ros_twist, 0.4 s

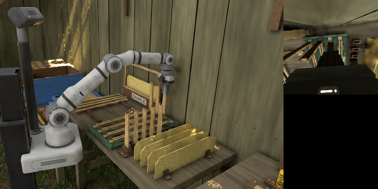R 739 101 219, 0 0 -100, 28 -96 0, 26. Base. Camera 65 -1247 748, 33 88 -34, 94 -34 3

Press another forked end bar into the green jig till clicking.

twist: {linear: {x: 0.014, y: 0.011, z: -0.018}, angular: {x: 0.00, y: 0.00, z: 0.00}}
gripper: {position: 0.000}
cmd_vel: {linear: {x: 0.000, y: 0.000}, angular: {z: 0.000}}
